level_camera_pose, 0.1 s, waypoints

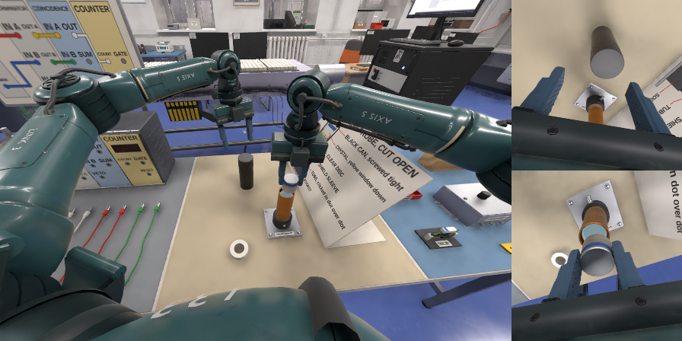R 88 299 309, -1 100 -1, 100 1 -6, 37. L -57 288 478, 9 99 -7, 89 -5 46, 75. Base. Head 18 41. Camera 498, 0 66 75, 100 0 0
R522575327499600499600501494037 L486572370509599493589495546075 B500500500 E500500

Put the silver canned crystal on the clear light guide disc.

R522575327498600500600502494028 L484576373500600499589500546075 E498500
